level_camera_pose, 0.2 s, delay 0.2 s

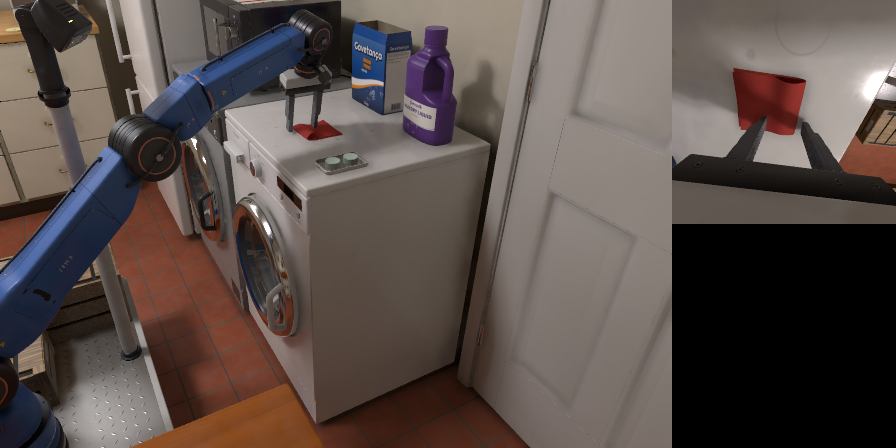R -97 546 1393, -12 96 24, -89 0 -45, 64. Camera 664, 0 53 85, 100 0 0
R476636598488596524411500455064

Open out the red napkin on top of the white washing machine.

R473637597488596524410500455019
